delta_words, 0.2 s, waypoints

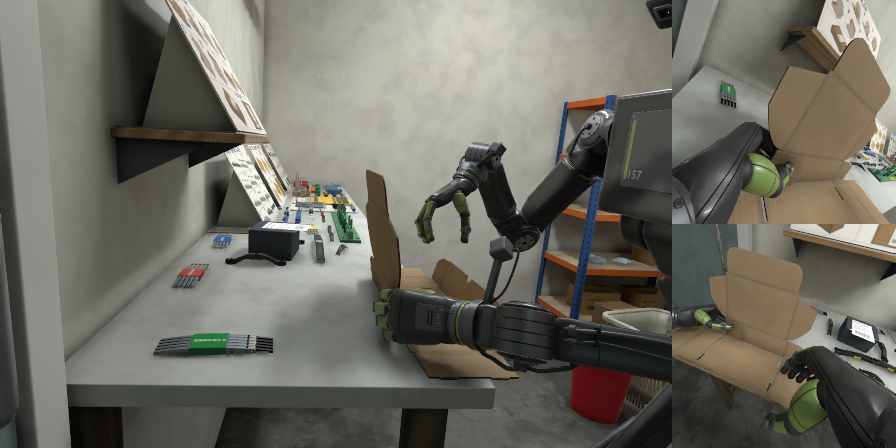R 248 185 877, 4 91 -42, -99 0 -10, 60, tips 15 9 125, 21 84 125, 4 85 125, -13 85 122, -27 87 109. L 117 250 654, -9 30 95, 99 7 7, 0, tips 20 -45 119, 22 -62 125, 4 -58 124, -12 -56 120, -28 -59 108. Base. Camera 1144, 1 19 98, 100 -5 0

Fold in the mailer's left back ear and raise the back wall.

R right 24 down 19 away 29 tipaway 4 tipleft 8 close 1t500500500i500501501m500499499r500500500l500500500 L right 3 down 9 away 3 tipnear 1 tipright 1t498477488i498522491m500512495r501502499l500499501 B500500500
